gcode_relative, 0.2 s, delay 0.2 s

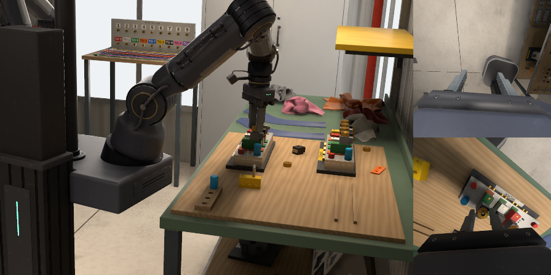R 377 -372 130, 0 0 -100, 62 79 0, 32. L 336 359 168, 0 1 -100, 18 -98 -1, 70. Base. Camera -1213 -973 562, 87 42 -27, 44 -90 4

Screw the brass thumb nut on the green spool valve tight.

T1 G91 G1 X0.3 Y0.4 Z-0.6 A0.0 B0.0 C9.3 S16.5
